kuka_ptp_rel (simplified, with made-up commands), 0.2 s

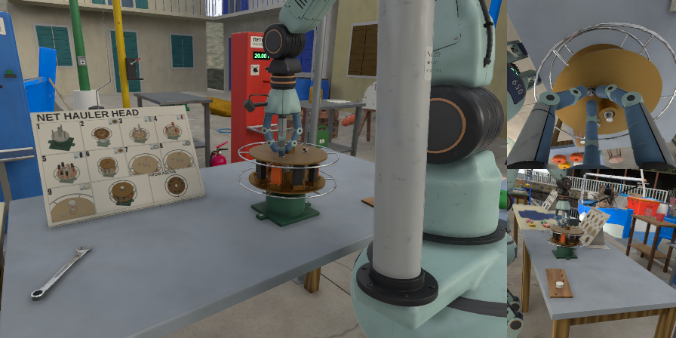R joints -7 3 127 -7 41 51, 348 27 199, 3 -6 -100, 78 -62 6, 17, tips 0 -16 147, 14 8 147, -14 8 147. Torso joints 275. Base. Camera -271 539 403, 78 -54 -31, -56 -83 2

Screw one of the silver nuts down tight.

PTP_REL {A1 -0.06, A2 0.00, A3 0.00, A4 -0.15, A5 0.02, A6 -6.39}
GRIP(16.7)
